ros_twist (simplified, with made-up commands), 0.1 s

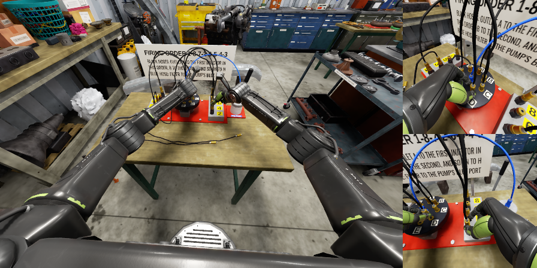R 712 -28 128, 18 60 -78, 94 -34 -4, 2, tips 14 35 124, 17 58 126, 7 46 62, -10 43 56, -22 42 51. L 752 110 128, 51 -32 -79, -50 -86 2, 1, tips 15 -36 124, 16 -60 126, 7 -45 63, -10 -43 56, -22 -42 51. Base. Head 3 49. Camera 103 4 571, 65 4 -76, 6 -100 0

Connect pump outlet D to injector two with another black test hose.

right_twist: {linear: {x: -0.008, y: -0.002, z: -0.026}, angular: {x: 0.00, y: 0.00, z: 0.00}}
right_gripper: {position: 0.000}
right_thumb: {thumb_x: 0.000, thumb_y: 0.000, thumb_z: 0.000}
right_index: {index_x: 0.000, index_y: 0.000, index_z: 0.000}
right_middle: {middle_x: 0.000, middle_y: 0.000, middle_z: 0.000}
right_ring: {ring_x: 0.000, ring_y: 0.000, ring_z: 0.000}
right_little: {little_x: 0.000, little_y: 0.000, little_z: 0.000}
left_twist: {linear: {x: -0.001, y: -0.009, z: -0.020}, angular: {x: 0.00, y: 0.00, z: 0.00}}
left_gripper: {position: 0.000}
left_thumb: {thumb_x: 0.000, thumb_y: 0.000, thumb_z: 0.000}
left_index: {index_x: 0.000, index_y: 0.000, index_z: 0.000}
left_middle: {middle_x: 0.000, middle_y: 0.000, middle_z: 0.000}
left_ring: {ring_x: 0.000, ring_y: 0.000, ring_z: 0.000}
left_little: {little_x: 0.000, little_y: 0.000, little_z: 0.000}
cmd_vel: {linear: {x: 0.000, y: 0.000}, angular: {z: 0.00}}
head: {pan: 0.00, tilt: 0.00}
